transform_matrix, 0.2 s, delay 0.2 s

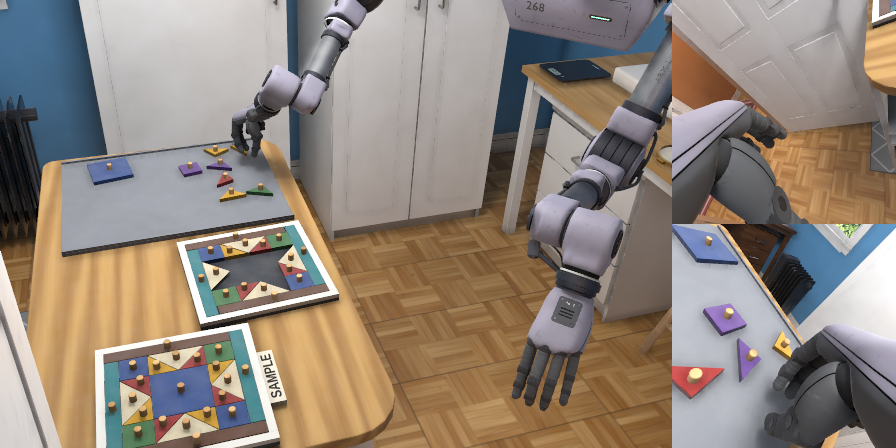R 217 -676 60, 0 0 -100, -17 -98 0, 23, tips 15 28 124, 22 66 125, 5 66 125, -11 40 66, -27 38 59. L 594 186 104, 0 0 -100, -100 0 0, 96, tips 15 12 123, 26 -105 124, 5 -106 125, -16 -106 122, -40 -102 103. Base. Camera 1418 331 894, -70 -44 -56, -54 84 1
right matrix: 0.985 -0.173 0.002 0.217 -0.173 -0.985 0.000 -0.676 0.002 0.000 -1.000 0.060; gripper: 0.023; thumb: 0.015 0.028 0.124; index: 0.022 0.066 0.125; middle: 0.005 0.066 0.125; ring: -0.011 0.040 0.066; little: -0.027 0.038 0.059
left matrix: 0.000 -1.000 0.000 0.594 -1.000 0.000 -0.001 0.186 0.001 0.000 -1.000 0.104; gripper: 0.096; thumb: 0.015 0.012 0.123; index: 0.026 -0.105 0.124; middle: 0.005 -0.106 0.125; ring: -0.016 -0.106 0.122; little: -0.040 -0.102 0.103
base: 0.000 0.000 0.000

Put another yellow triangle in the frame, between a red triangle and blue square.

right matrix: 0.946 -0.324 0.005 0.161 -0.324 -0.946 0.000 -0.738 0.005 -0.002 -1.000 0.054; thumb: 0.015 0.027 0.124; index: 0.022 0.065 0.125
